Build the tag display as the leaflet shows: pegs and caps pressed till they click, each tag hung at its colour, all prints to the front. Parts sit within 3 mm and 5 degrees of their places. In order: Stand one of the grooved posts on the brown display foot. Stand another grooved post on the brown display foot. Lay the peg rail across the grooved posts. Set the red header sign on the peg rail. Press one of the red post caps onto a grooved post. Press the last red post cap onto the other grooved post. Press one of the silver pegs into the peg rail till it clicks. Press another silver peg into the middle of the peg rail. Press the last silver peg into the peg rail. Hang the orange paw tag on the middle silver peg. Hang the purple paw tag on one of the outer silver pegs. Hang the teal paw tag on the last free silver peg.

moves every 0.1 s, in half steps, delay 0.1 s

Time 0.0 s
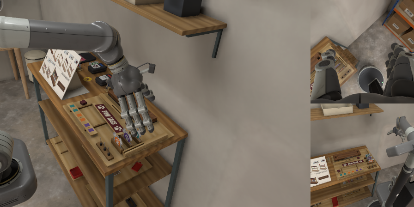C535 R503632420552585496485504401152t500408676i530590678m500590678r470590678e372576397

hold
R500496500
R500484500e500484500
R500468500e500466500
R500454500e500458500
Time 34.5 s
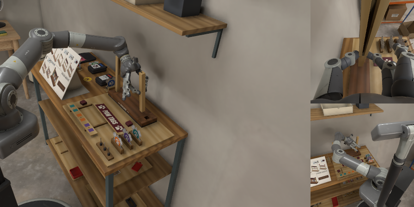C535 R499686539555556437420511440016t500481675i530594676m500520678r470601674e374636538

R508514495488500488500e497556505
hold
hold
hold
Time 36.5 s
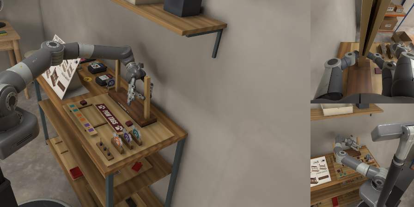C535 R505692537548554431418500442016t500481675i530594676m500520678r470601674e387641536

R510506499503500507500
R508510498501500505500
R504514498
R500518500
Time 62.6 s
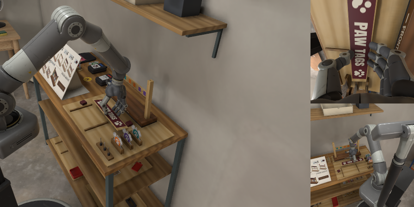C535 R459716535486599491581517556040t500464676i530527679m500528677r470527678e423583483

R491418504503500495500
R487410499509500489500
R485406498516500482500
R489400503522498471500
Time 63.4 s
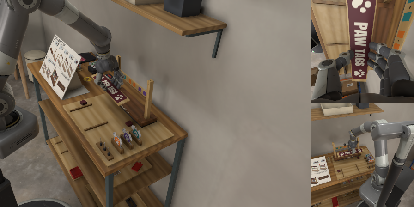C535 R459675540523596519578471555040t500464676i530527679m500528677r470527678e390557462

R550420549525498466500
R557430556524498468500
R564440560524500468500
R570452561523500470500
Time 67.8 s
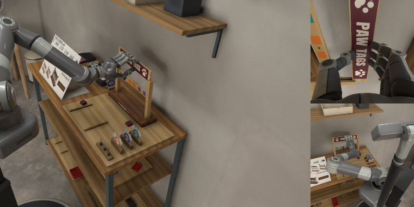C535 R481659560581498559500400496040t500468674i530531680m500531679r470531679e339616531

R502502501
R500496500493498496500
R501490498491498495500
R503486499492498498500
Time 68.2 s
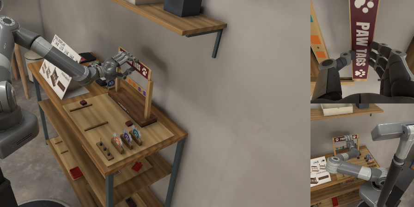C535 R481658560580498560498400499040t500468674i530531680m500531679r470531679e339615530

R505486503489498507500
R507486504482498517500
R507488504481500524500
R507490504482500526500
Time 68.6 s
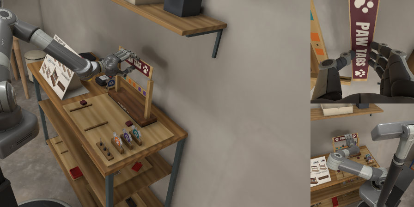C535 R483656561579513560509401510040t500468675i530531680m500531679r470530679e341601525

R506492509481500528500
R509490508481500528500e533406438
R509492505481500528500e544408431
R509494505481500528500e558408420
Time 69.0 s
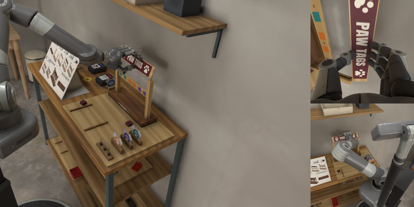C535 R484655563573537557529407523040t500468675i530531680m500531679r470530679e348581512

R508496507482500526500e566418418
R507500504484500523500e578424414
R505502503486500520500e588432408
R503514499488500516500
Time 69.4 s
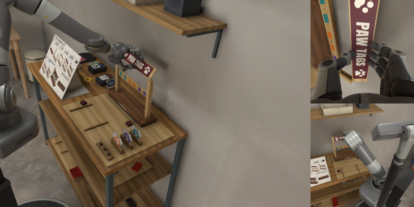C535 R486655564566556550545417534040t500468675i530531680m500531679r470530679e364565494

R501522498490498513500e575470438
R498512503495498509500e566476442
R500496504
R503482507500498500500
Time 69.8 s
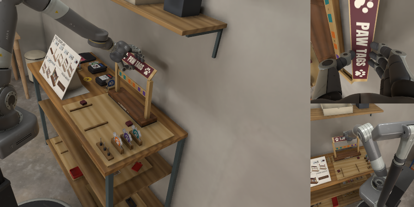C535 R486656564562562548549421538040t500468674i530531680m500531679r470531679e377560481

R500482504e520492470
Re513496482
hold
hold
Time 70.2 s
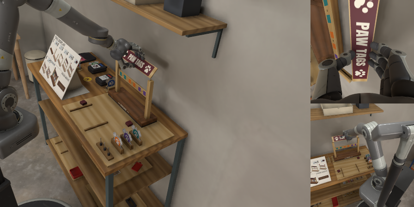C535 R486654565562561549548421538040t500468674i530531680m500531679r470531679e380559477

R500500500
hold
R501502498502500501500
R501506498503502502500e483504520
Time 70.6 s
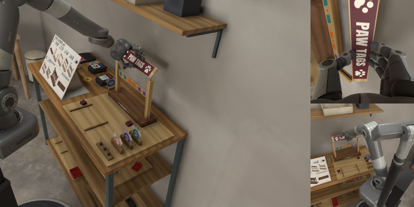C535 R487654565562561549549421537040t500468674i530531680m500531679r470531679e379559477

R498506499e473508533
R499504497502500501500e476508528
R505504491502502501500e484506518
R509502489e494504510
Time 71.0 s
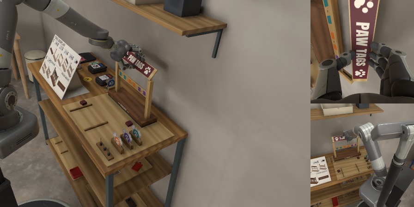C535 R487655564562561549550421535040t500468674i530531680m500531679r470531679e375560483

R507504492499500497500e494504510
R500508496e484510523
R497512498500500496500e466518540
R493512500505500491500
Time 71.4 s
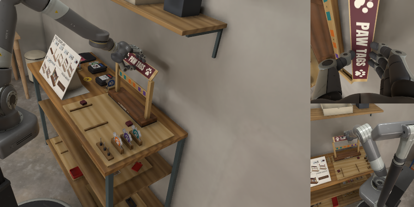C535 R487656563563560549548420536040t500468674i530531680m500531679r470531679e371562488

R495508501510502487500
R495508501511502486500
R493510500513500482500
R491510499516500477500
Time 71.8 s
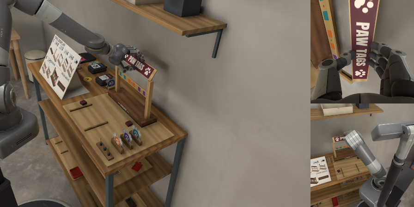C535 R486656563569549553539413529040t500468674i530531680m500531679r470531679e357572502

R489512498520500475500
R489512498521500473500
R490514494522502471500e452604576
R490516494522502471500e462608571
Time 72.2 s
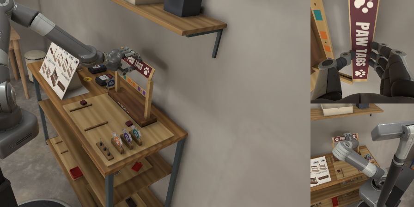C535 R484657562577525558520403515040t500468674i530531680m500531679r470531679e345591519

R490518494519500472500e473606561
R492522490519500472500
R494522491519500476500
R495518492513500482500
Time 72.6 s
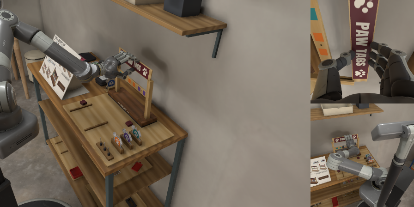C535 R482660561580501560501400501040t500468674i530531680m500531679r470531679e340612530

R499510495506500490500
hold
hold
hold
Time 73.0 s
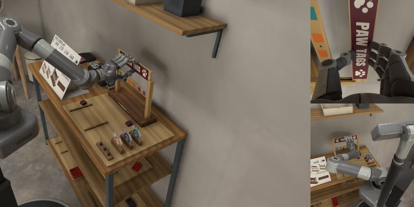C535 R481662560580496560496400498040t500468675i530531680m500531679r470531679e341617532

R500508500
R500518500
R500530500
R500542500
R501546498
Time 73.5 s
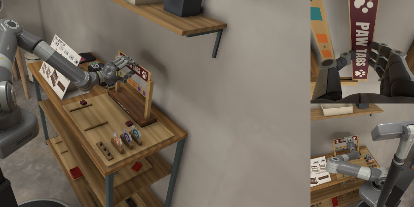C535 R481666560580496560496400498040t500468675i530531680m500531679r470531679e342622534

R501544498
R500534500
R500524500
R500514500
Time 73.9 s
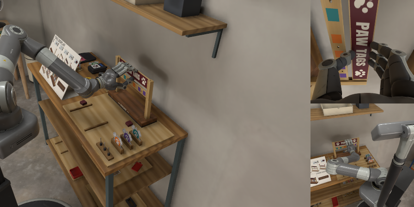C535 R481675560580496560496400498040t500468675i530531680m500531679r470531679e343628535

R500508500
R498504499
hold
hold
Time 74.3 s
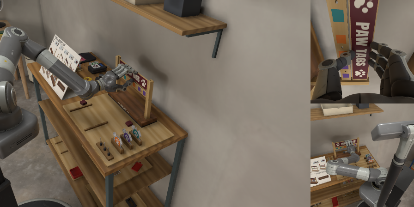C535 R481677560580496560496400498040t500468675i530531680m500531679r470531679e343629536

hold
R500502500t500538484i500473491m500476492r500474491
Rt500523493i500484495m500486496r500485495
R499502497t500505500i500497498m500497499r500497498e495510501
R494502494t500499501i500502499m500502500r500502499e496508500
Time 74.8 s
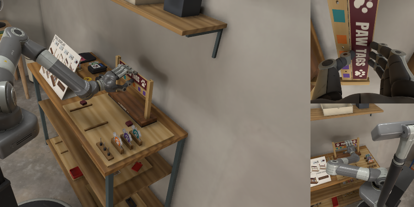C535 R481677560580496560497400498040t500467675i530530679m500530678r470530679e343630536

R482502487t500499501i500503499r500503499e486502496
R471500478
R468498476m500501500
R471498478
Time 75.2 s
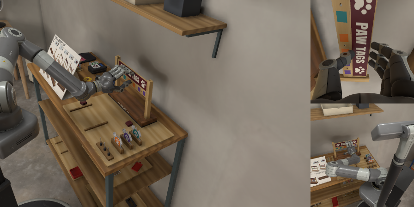C535 R476677556580496560496400498043t500466676i530532678m500532679r470532678e338629535

R484500488
hold
hold
Ri500499500
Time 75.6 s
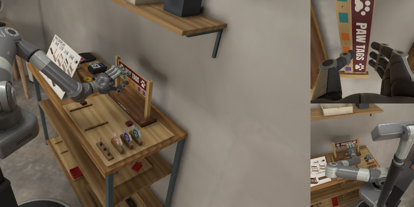C535 R474677555580496560497400498043t500466676i530533678m500532679r470533678e337629534

hold
hold
hold
hold
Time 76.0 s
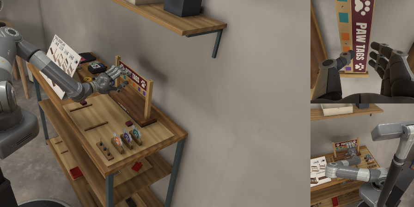C535 R474677554580496560496400498043t500466676i530532678m500532679r470533678e337629534

hold
Rt500497501i500505501m500503501r500504501
Rt500483505i500520503m500517504r500521503
Rt500462505i500553501m500538504r500552501
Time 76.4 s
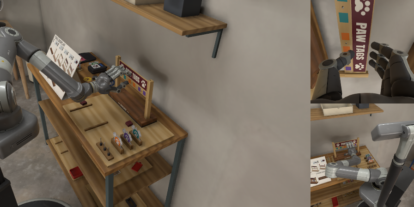C535 R474677554580496560496400498053t500461678i530538680m500537680r470539680e337629534

Rt500450500i500580482m500549499r500580482
Ri500560482m500541495r500566477
Rt500476495i500532484m500523495
Rt500487495i500515490r500516488
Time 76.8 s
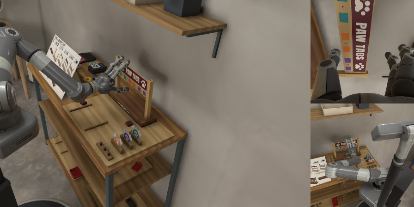C535 R474677554580496560496400498150t500415679i530613666m500588679r470618662e337629534

Ri500511492
Ri500508494r500503497
R500500500498500499500t500506499m500492500
R499500497495500501500t500511500m500488500
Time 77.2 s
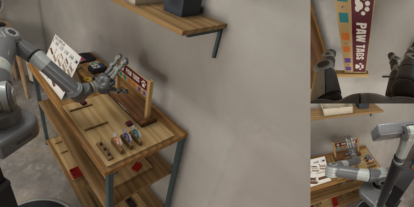C535 R474677555580496560496400499152t500410676i530624658m500588679r470624657e337629534

R498500496487500502500t500511499m500489499
R495500492479500499500t500509499m500490499
R495500492474498501500t500507500m500489500
R496502491468498502500t500507500m500488500
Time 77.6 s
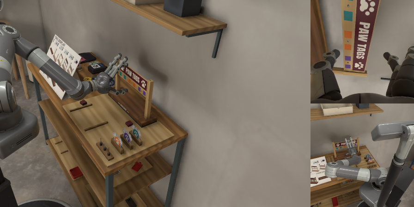C535 R473678553579505561496401513126t500423676i530625657m500572678r470624657e335625533

R497504489466498503500t500507500m500488500
R498504487467496501500t500507500m500489500e492472490
R498504487467494501500t500507500m500488500e496476491
R499506490468494502500t500508500m500488500e499474490
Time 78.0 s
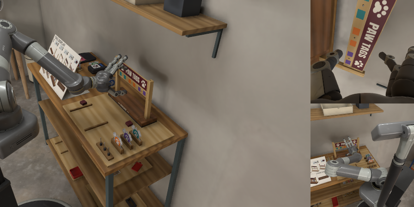C535 R472679551577521560496407538104t500431676i530625657m500558678r470624657e334618530

R500506488468494502500t500509500m500488500e501472491
R500506488468494502500t500509500m500488500e503474490
R502508489468492502500t500509500m500488500e505476491
R502508489470490503500t500510500m500488500e509478494
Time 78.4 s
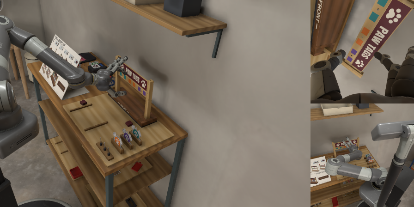C535 R472681548574536557494419559080t500440676i530625657m500543678r470624657e334613528

R501508487470490503500t500510500m500489500e510480495
R503508488470490503500t500509500m500495500e510480495
R503510488470488503500t500511500m500496500e514482497
R503512488472488504500t500512500e515484498
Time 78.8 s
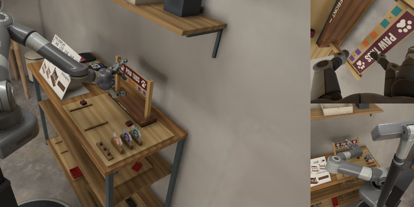C535 R473683545568550553490434575059t500451676i530625657m500534678r470624657e337609528

R503512488471486506500t500512500m500498500e514486499
R504510486469484505500t500504500m500498500e516488500
R502512485469484505500t500510497i500498502m500482495r500497503
R504514486471482506500t500504500i500500499m500499500r500501500
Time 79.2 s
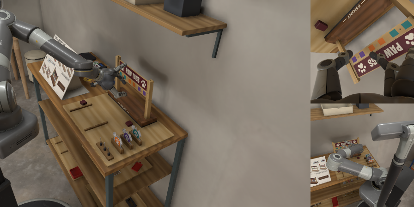C535 R473686542561564547482453586043t500461676i530624657m500528677r470624657e340607528

R505516484471482506500t500511498i500499501m500490497r500498502
R506516483471480506500t500502501i500501499m500509502r500501499
R505516484470480507500i500504497e527506509
R505516484472478508500i500503497e529510510
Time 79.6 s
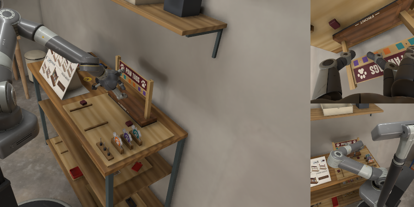C535 R474690539551576540470472591038t500467676i530623658m500528677r470624657e346607529

R506520483472478508500i500501499
R507522481473476510500
R507522481475476511500
R508524479475476511500
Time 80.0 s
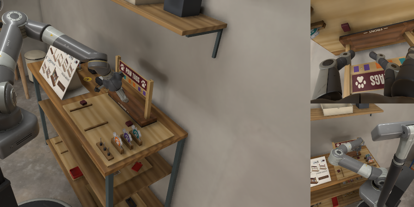C535 R475695534539587531455488589042t500466676i530625657m500531678r470625657e354609531

R509528477476476509500
R507532476480478509500
R508536475486484508500e538522511
R510540471490488505500e535528512
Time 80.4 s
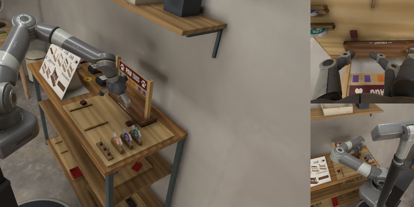C535 R476702529529593523442498581042t500466676i530625657m500531678r470625657e363612533

R510544471
R511546474499498502500
R512544477
R511540481
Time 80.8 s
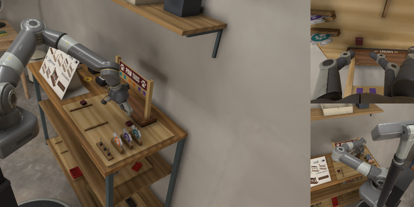C535 R479712523526594522439499579042t500466676i530625657m500531678r470625657e370617535

R507530488
R506520494
R503512499
R500506500
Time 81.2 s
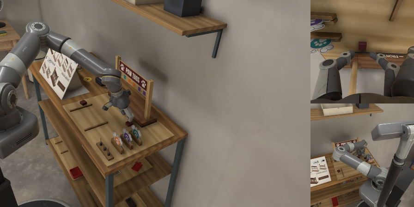C535 R480717521526594522439499579042t500466676i530625657m500531678r470625657e373620535

hold
hold
hold
R503506502
R505514503e501518505
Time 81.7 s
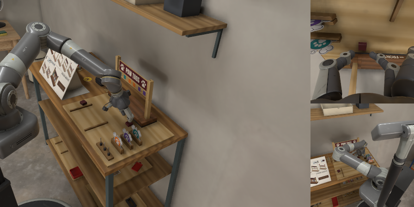C535 R480718521526594522439499579042t500466676i530625657m500531678r470625657e373620535

R506524506e503524507
R509532508
R511536509
R511536509
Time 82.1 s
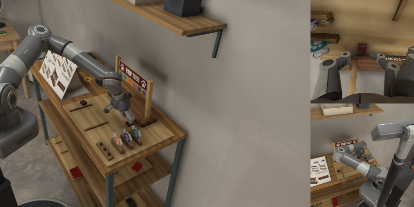C535 R482724523526594521439499580042t500466676i530625657m500531678r470625657e376625536

R508530507
R504522505
R505514503
R503508502
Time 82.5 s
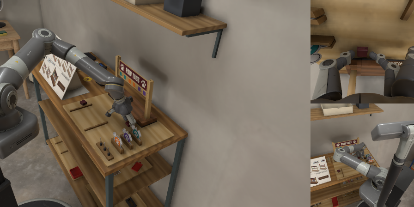C535 R484730524526594522439499579042t500466676i530625657m500531678r470625657e378628537

hold
hold
Rt500505500m500495500
R500502500
Rt500506500m500495500
